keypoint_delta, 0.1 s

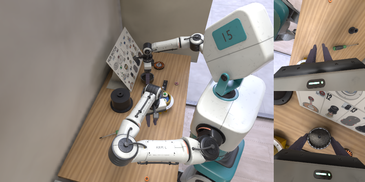R 39 1004 1009, 0 100 0, -1 0 100, 100. L 45 891 548, 0 100 0, -96 0 -27, 25. Base. Camera 1052, -3 75 66, 100 4 0

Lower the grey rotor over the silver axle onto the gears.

R500492500500500510500500490 L500500500
